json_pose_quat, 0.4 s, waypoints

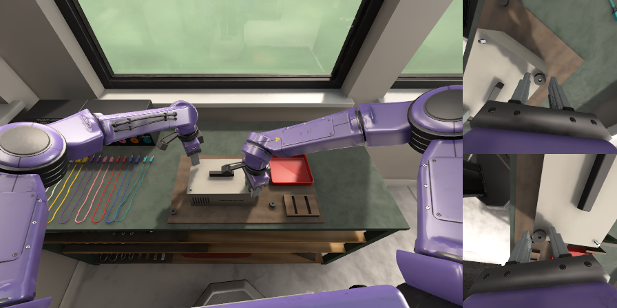R 444 -111 129, 0 0 -100, 97 26 0, 38. L 585 89 142, 1 0 -100, 94 34 0, 38. Base. Head -6 52. Camera 126 -8 727, 62 -6 -78, -10 -100 0
{"right": {"position": [0.444, -0.111, 0.129], "rotation": [0.001, -0.610, -0.793, -0.001], "gripper": 0.038}, "left": {"position": [0.585, 0.089, 0.142], "rotation": [0.002, 0.575, 0.818, 0.001], "gripper": 0.038}, "base": [0.000, 0.000, 0.000], "head": [-0.100, 0.900]}

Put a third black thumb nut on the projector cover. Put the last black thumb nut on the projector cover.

{"right": {"position": [0.442, -0.121, 0.158], "rotation": [0.002, -0.504, -0.864, -0.001]}, "left": {"position": [0.547, 0.112, 0.160], "rotation": [0.001, 0.444, 0.896, 0.001]}}
